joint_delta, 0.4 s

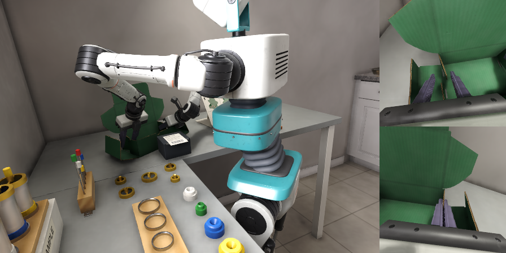R joints 92 16 -132 111 -162 87 -46, 558 -131 54, 87 -17 -46, -20 -98 -1, 2. L joints 102 27 -124 101 -120 47 -102, 574 99 56, 52 -13 -85, -23 -97 0, 50. Torso joints 396. Base. Camera -226 771 441, 53 -79 -32, -84 -53 -9

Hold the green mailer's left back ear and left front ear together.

R492498496492499490501501 L498500500499495499502460 B500500500
